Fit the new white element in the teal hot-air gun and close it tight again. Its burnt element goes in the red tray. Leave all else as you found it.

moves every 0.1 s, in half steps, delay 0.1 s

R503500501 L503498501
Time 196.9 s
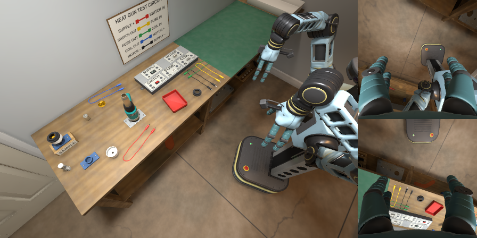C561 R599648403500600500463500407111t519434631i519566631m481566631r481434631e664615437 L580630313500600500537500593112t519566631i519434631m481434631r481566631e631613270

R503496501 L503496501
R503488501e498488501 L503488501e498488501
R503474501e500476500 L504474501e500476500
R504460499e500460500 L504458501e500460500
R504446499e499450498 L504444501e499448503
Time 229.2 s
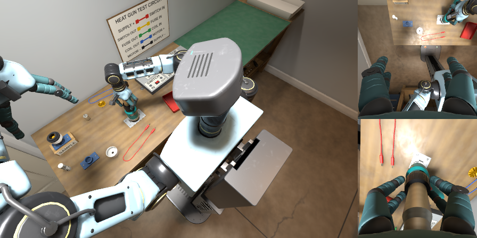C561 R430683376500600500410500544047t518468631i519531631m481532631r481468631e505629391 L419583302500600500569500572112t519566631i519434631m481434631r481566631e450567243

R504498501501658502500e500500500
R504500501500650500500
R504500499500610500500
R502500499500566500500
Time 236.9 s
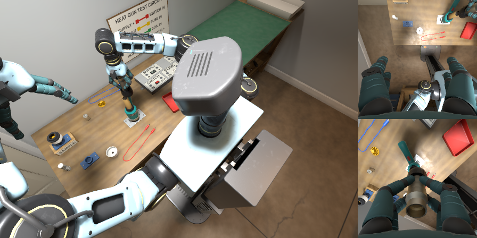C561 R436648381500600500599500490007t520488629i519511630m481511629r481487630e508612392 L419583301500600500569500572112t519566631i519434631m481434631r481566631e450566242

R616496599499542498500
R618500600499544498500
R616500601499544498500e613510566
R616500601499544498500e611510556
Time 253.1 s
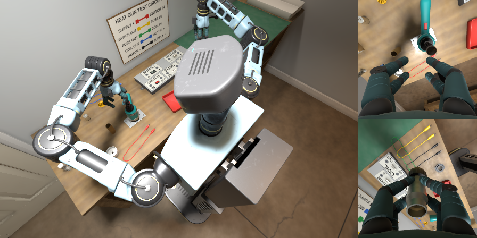C561 R528647463500600500524500403007t519488630i519511629m481511629r481488630e581618414 L426664368500600500595500531034t519525631i519475631m481475631r481525631e416610291

Ri503483491m503483491r503518491 L518558509
Ri503483491m503483491r503518491 L504562501t500495500i500505500m500506500r500494500
Ri503483492m503484492r503518491 L501554497
Ri503483492m503484492r503518491 L501542497t500495500i500505500m500506500
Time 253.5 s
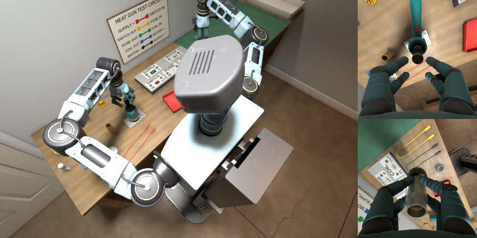C561 R528647463500600500524500403007t519488630i519511629m481511629r481488630e581618414 L431671371500600500595500531032t519524631i519476631m481476631r481524631e418613296

Ri503483492m503484492r503518491 L501526497t500496500i500505500m500505500r500495500
Ri503483492m503484492r503518491 Lt500492497i500511496m500511496r500489496
Ri503483492m503484492r503518491 Lt500485494i500522491m500522491r500478491
Ri503483492m503484492r503518491 Lt500488496i500518493m500517493r500483493
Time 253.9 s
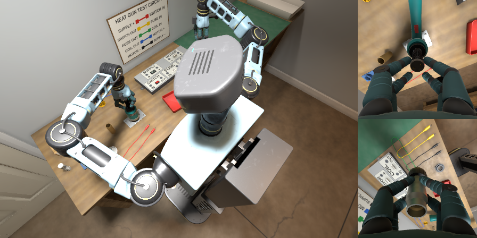C561 R528647463500600500524500403007t519488630i519511629m481511629r481488630e581618414 L431677372500600500595500531021t519518631i519481631m481483631r481517631e418615296

Ri503483492m503484492r503518491 Li500516494m500510496r500490496
Ri503483492m503484492r503518491 Lt500491497i500513495m500502499r500498499
Ri503483492m503484492r502518491 Lt500489496i500516494m500505498r500495498
Ri502483491m502484492r502518491 Lt500480491i500529485m500518490r500482490
Ri502483491m502484492r502518491 Lt500472485i500540474m500528480r500472480
Ri502483492m502484492r502518491
Ri502483492m502484492r502518491 L501496496t500472485i500541473m500528479r500472479
Ri502483492m502484492r502518491 L501488496
Ri502483492m502484492r502518491 L501476496
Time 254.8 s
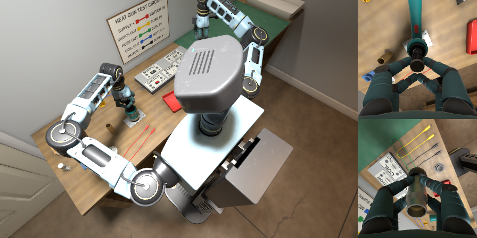C561 R528647463500600500524500403007t519488630i519511629m481511629r481488630e581618414 L431677372500600500595500531017t518516630i519483630m481495627r481505626e417615296

Ri502483492m502484492r502518491 L501466496
Ri502483492m502484492r502518491 L503458497
Ri502483492m502484492r502518491 L509454501504502501500
Ri502483492m502484492r502518491 L520456510507504502500
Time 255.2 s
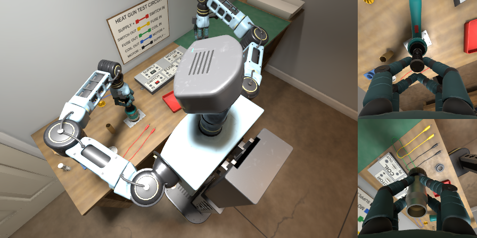C561 R528647463500600500524500403007t519488630i519511629m481511629r481488630e581618414 L431672371500600500595500531017t518516630i519483630m481495626r481505626e418614296

Ri502483492m502484492r502518491 L552476528513506502500
Ri502483491m502484492r502518491 L582500547516506503500
Ri502483491m502484492r502518491 L609522561520508503500
Ri502483492m502484492r502518491 L620534568520508503500
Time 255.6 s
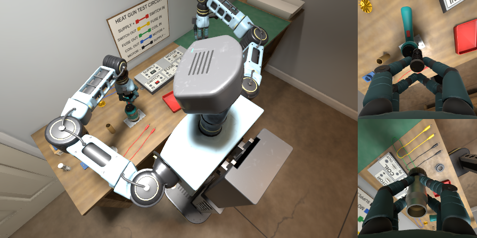C561 R528647463500600500524500403007t519488630i519511629m481511629r481488630e581618414 L439669377499600506596499528017t518516630i519483630m481495626r481505626e419612298

Ri502483492m502484492r502518491 L625540571522508503500
Ri502483492m502484492r502518491 L627542570522508503500e556510574
Ri502483492m502484492r502518491 L627542570523508505500e562514574
Ri502483492m502484492r502518491 L627542572523510505500e571514575
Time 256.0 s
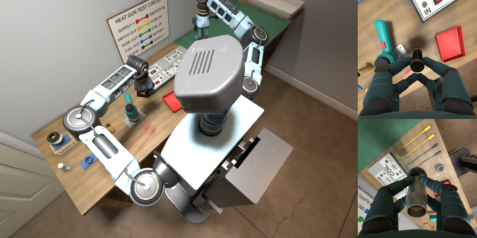C561 R528647463500600500524500403007t519488630i519511629m481511629r481488630e581618414 L458675388497599517597499524017t518516630i519483630m481495626r481505626e426614308

Ri502483492m502484492r502518491 L627542572523510505500e577522573
Ri502483492m502483492r502518491 L625544571523510505500
Ri502483492m502483492r502518491 L619548566523508505500
Ri502483492m502484492r502518491 L608554559523508505500
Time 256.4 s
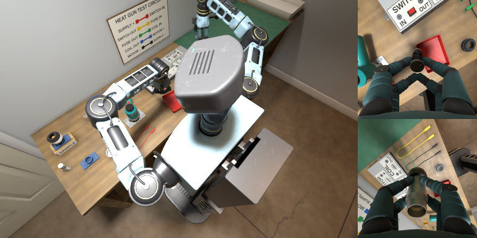C561 R528647463500600500524500403007t519488630i519511629m481511629r481488630e581618414 L477682399496596527598499519017t518516630i519483630m481495626r481505626e437616319

Ri502483492m502484492r502518491 L584564547521506505500
Ri502483491m502484492r502518491 L559568530518506504500
Ri502483491m502483492r502518491 L533560516514506504500
Ri502483492m502483492r502518491 L515548505
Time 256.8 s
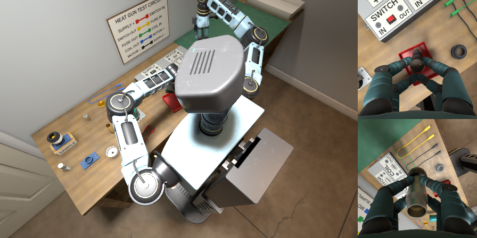C561 R528647463500600500524500403007t519488630i519511629m481511629r481488630e581618414 L490691407494593537599500516017t518516630i519483630m481495626r481505626e448621326

Ri502483492m502483492r502518491 L506528500506502500500
Ri502483492m502484492r502518491
Ri502483492m502484492r502518491
Ri502483492m502483492r502518491
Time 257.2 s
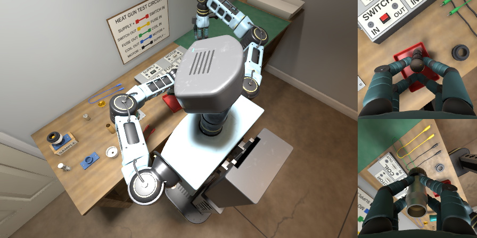C561 R528647463500600500524500403007t519488630i519511629m481511629r481488630e581618414 L492696408494592540599500514017t518516630i519483630m481495626r481505626e450624327

Ri502483492m502483492r502518491
Rt499509496i502483492m502483492r502518491
Ri502483492m502484492r502518491 L499502496t500475487i500538476m500525483r500475483
Ri502483491m502484491r502518491 L497514499t500479491i500532483m500519489r500481489
Ri502483491m502484492r502518491 L496528501t500483493i500527487m500514492r500486492
Ri502483491m502484492r502518491 L495542504t500485495i500523490m500511495r500489495
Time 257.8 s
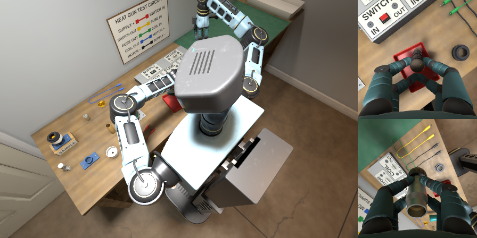C561 R528647463500600500524500403007t519488629i519511629m481511629r481488630e581618414 L491697408494591540599500515017t518516630i519483630m481495627r481505627e450625327

Ri502483491m502484492r502518491 L494550502t500487496i500521491m500508496r500491496
Ri502483492m502484492r502518491 L496550501t500488496i500519492m500507497r500493497
Ri502483492m502484492r502518491 L499548498t500489496i500517493m500505497r500494497
Ri502483492m502484492r502518491 L501540497t500490497i500516494m500504498r500495498
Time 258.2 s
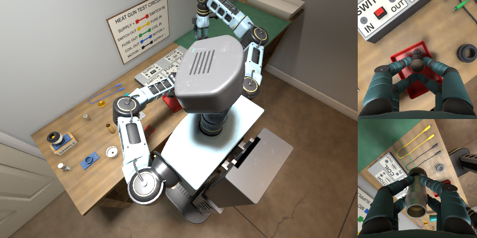C561 R528647463500600500524500403007t519488629i519511629m481511629r481488630e581618414 L491704409494592540599500515018t518517631i519483631m481494627r481506627e451629328

Ri502483492m502484492r502518491 L500530494r500496498
Ri502483491m502484492r502518491 L500518487496500499500i500515494m500504498
Ri502483491m502484492r502518491 L503510478489500498500t500490497r500497499
Ri502483491m502484492r502518491 L504510469480500497500t500491497i499514495m500503499
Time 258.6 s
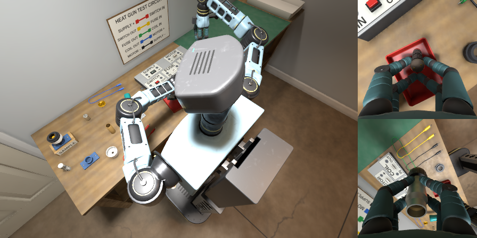C561 R528647463500600500524500403007t519488629i519511629m481511629r481488630e581618414 L491709409494592540599500514018t518517631i519483631m481494627r481506628e452632328

Ri502483492m502484492r502518491 L506514464473500497500
Ri502483492m502484492r502518491 L506520462471500495500
Ri502483492m502484492r502518491 L504524464471500495500
Ri502483492m502484492r502518491 L504528469471500495500
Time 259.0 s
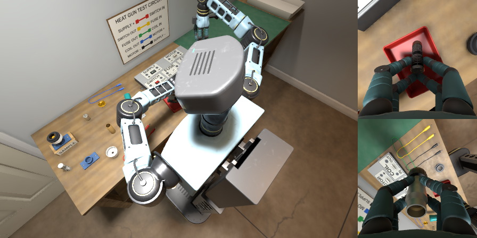C561 R528647463500600500524500403007t519488629i519511629m481511629r481488630e581618414 L491711404496596529599500515018t519517631i519483631m481493628r481506628e453633328

Ri502483491m502484492r502518491 L502526476475500496500t500494498i500510497m500502499r500498499
Ri502483491m502484492r502518491 L502520482480500497500t500498500i500503500m500501500r500499500
Ri502483491m502484492r502518491 L502514487487500498500t500501500i500499500m500499500r500501500
Ri502483492m502484492r502518491 Lt500504500i500497500m500496500r500504500
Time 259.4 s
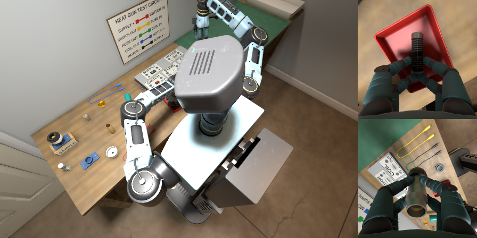C561 R528647463500600500524500403007t519488629i519511629m481511629r481488630e581618414 L492716400498599516599500514019t519517631i519482631m481493628r481507628e456636328

Ri502483492m502484492r502518491 Lt500505499i500495499m500493500r500507500
Ri502483492m502484492r502518491 L501500496t500506500i500494500m500489502r500511502
Ri502483492m502484492r502518491 Lt500502500i500498500m500489502r500511502
Ri502483491m502484492r502518491 Lm500491502r500509502
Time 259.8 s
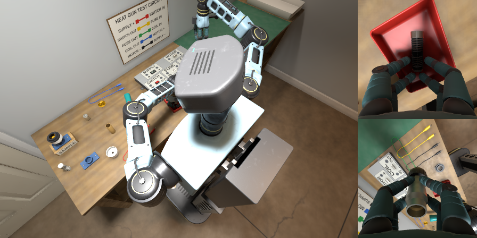C561 R528647463500600500524500403007t519488629i519511629m481511629r481488630e581618414 L492717399498599512599500514029t519522631i519478631m481487628r481512628e457637329

Ri502483491m502484492r502518491 Lm500492502
Ri502483491m502484492r502518491 Lr500504501
Ri502483492m502484492r502518491
Ri502483492m502484492r502518491 Lm500497501
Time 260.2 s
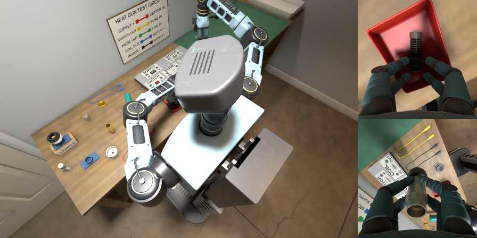C561 R528647463500600500524500403007t519488629i519511629m481511629r481488630e581618414 L492717399498599512599500514029t519523631i519477631m481478631r481521630e457637329

Ri502483492m502484492r502518491 Lm500499500
Ri502483492m502484492r502518491
Ri502483491m502484492r502518491 Lm500501500
Ri502483491m502484492r502518491
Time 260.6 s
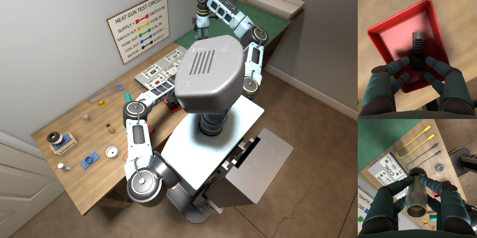C561 R528647463500600500524500403007t519488629i519511629m481511629r481488630e581618414 L492717399498599512599500514029t519523631i519477631m481476631r481522631e457637329

Ri502483491m502484492r502518491
Ri502483492m502484492r502518491
Ri502483492m502484492r502518491
Ri502483492m502484492r502518491 L499490498
Ri502483492m502484493r502518491 L499470498
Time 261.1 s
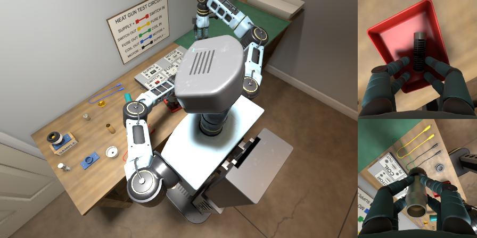C561 R528647463500600500524500403007t519488629i519511629m481511629r481488630e581618414 L492717399498599512599500514029t519523631i519477631m481477631r481522631e457637329

Ri502483492m502484493r502518491 L499444498500498500500t500502500i500498500m500498500r500503500
Ri502483491m502484492r502518491 L501418496499494498500
Ri502483491m502484492r502518491 L498396494499486498500t500502500
Ri502483491m502483492r502518491 L495374491499474496500
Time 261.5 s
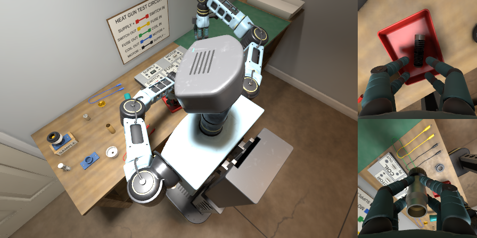C561 R528647463500600500524500403007t519488629i519511629m481511629r481488630e581618414 L492708399498599512599500516032t519524631i519476631m481476631r481524631e455634329

Ri502483491m502484492r502518491 L481364483496464495500i500499500m500499500
Ri502483492m502484492r502518491 L464364470496456495500
Ri502483492m502484492r502518491 L438380452496450495500
Ri502483492m502484492r502518491 L413410433496448495500
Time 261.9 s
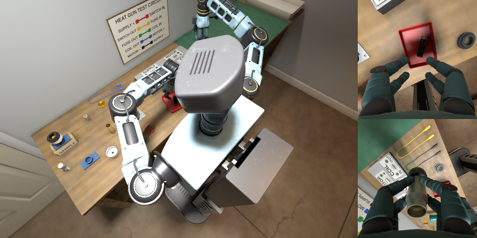C561 R528647463500600500524500403007t519488629i519511629m481511629r481488630e581618414 L489688397499599511594498534034t519525631i519475631m481475631r481525631e450623327

Ri502483491m502484492r502518491 L393440419496450495500
Ri502483491m502484492r502518491 L381470410496454495500
Ri502483491m502484492r502518491 L376488406496458495500
Ri502483492m502484492r502518491 L375500404496460495500
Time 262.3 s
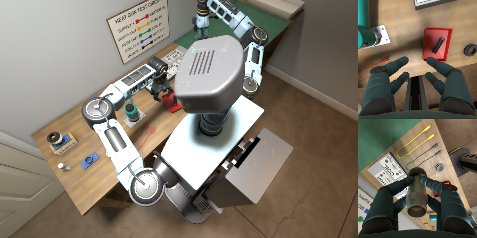C561 R528647463500600500524500403007t519488629i519511629m481511629r481488630e581618414 L473679386499600510582496557034t519525631i519475631m481475631r481525631e435616317

Ri502483492m502484492r502518491 L374504402497460497500
Ri502483492m502484492r502518491 L374506402497460497500
Ri502483491m502484492r502518491 L374506402495460498500
Ri502483491m502484492r502518491 L374508402495460498500e445500388
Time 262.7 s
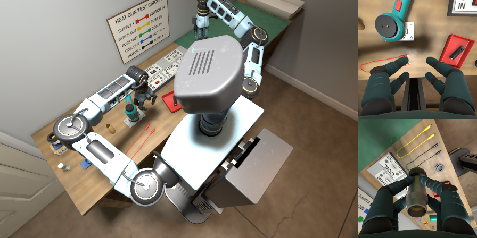C561 R528647463500600500524500403007t519488629i519511629m481511629r481488630e581618414 L454679372499600509568494573034t519525631i519475631m481475631r481525631e421615301

Ri502483491m502484492r502518491 L374508402495460498500e454502387
Ri502483492m502484492r502518491 L372508403497460497500e463500384
Ri502483492m502484492r502518491 L372508403497460497500
Ri502483492m502484492r502518491 L372508403497460497500
